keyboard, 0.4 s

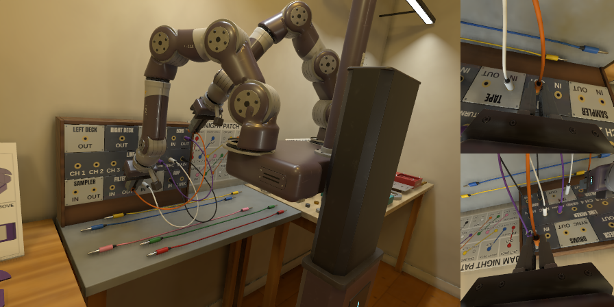R -116 120 934, -43 76 48, -75 -1 -67, 13. L -299 331 847, -41 78 47, -75 0 -66, 13. Base. Camera 456, 3 21 98, 99 -12 0

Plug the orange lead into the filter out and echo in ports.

R> d1 s1 x12 L> a9 r1 w10 x12
